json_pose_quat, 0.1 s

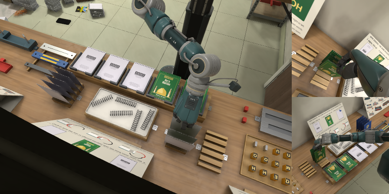R 638 124 179, -3 0 -100, 100 0 -3, 0, tips 15 40 124, 23 52 125, 7 52 125, -10 41 58, -22 41 52. Base. Camera 935 83 817, -46 -18 -87, -38 93 1
{"arm": {"position": [0.638, 0.124, 0.179], "rotation": [0.009, -0.708, -0.706, 0.011], "gripper": 0.000, "thumb": [0.015, 0.040, 0.124], "index": [0.023, 0.052, 0.125], "middle": [0.007, 0.052, 0.125], "ring": [-0.010, 0.041, 0.058], "little": [-0.022, 0.041, 0.052]}, "base": [0.000, 0.000, 0.000]}

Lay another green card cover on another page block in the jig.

{"arm": {"position": [0.622, 0.118, 0.217], "rotation": [0.000, -0.692, -0.721, 0.024], "thumb": [0.017, 0.051, 0.120], "index": [0.022, 0.047, 0.123], "middle": [0.006, 0.046, 0.122], "ring": [-0.010, 0.042, 0.057], "little": [-0.021, 0.041, 0.052]}}
